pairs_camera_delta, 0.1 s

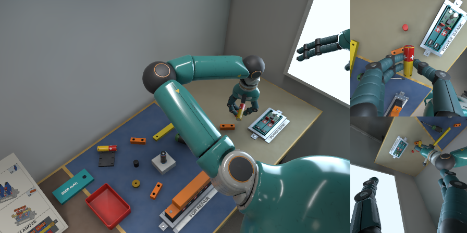R 412 -154 837, -23 26 94, -96 -21 -18, 126, tips 0 -75 146, 12 74 147, -12 74 147. L 244 -20 1136, 3 56 82, 94 27 -22, 16, tips 0 16 145, 12 -17 146, -12 -17 147. Base. Camera 1766, 0 -66 -75

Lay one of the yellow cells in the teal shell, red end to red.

R: position x=+0 y=+0 z=+0 rotation rx=+0.0 ry=-0.1 rz=+0.0 | L: position x=+59 y=-2 z=+25 rotation rx=+0.9 ry=+9.5 rz=+9.2 grip=-15 thumb thumb_x=+0 thumb_y=-9 thumb_z=-3 index index_x=+0 index_y=+6 index_z=-2 middle middle_x=+0 middle_y=+8 middle_z=-3 | base forward=+0 left=+0 turn_left=+0.0
